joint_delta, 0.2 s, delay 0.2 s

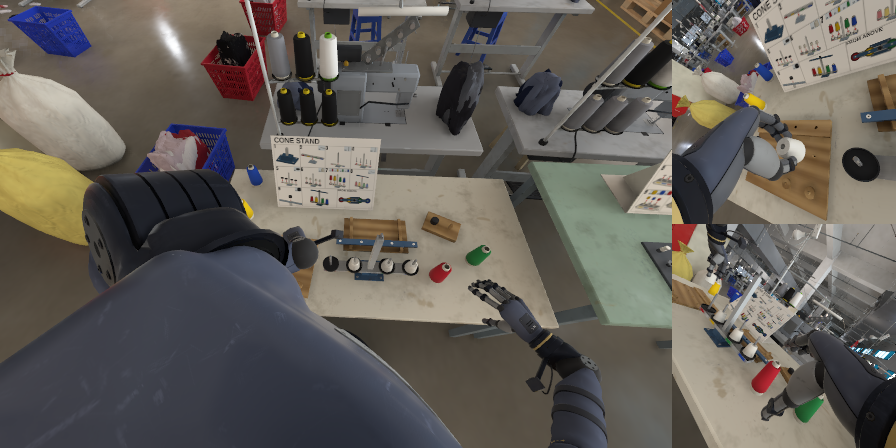R joints 19 19 -14 48 104 -74 -110, 493 -154 167, 12 59 -80, 20 77 60, 96, tips 15 -12 123, 21 106 124, 4 106 125, -13 107 122, -28 104 102. L joints -34 24 -10 120 -24 -84 96, 251 350 172, 0 0 -100, -32 -95 0, 28, tips 15 -25 124, 24 -68 125, 6 -68 126, -10 -42 56, -22 -42 51. Torso joints 935. Base. Head 44 60. Camera 98 46 889, 36 35 -87, 70 -72 0

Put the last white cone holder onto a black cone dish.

R498501500506500501503500t500500500 L592475407491466471432485t501489498i499504499m500505498r500500500l500500500 T499 B500500500 E499500
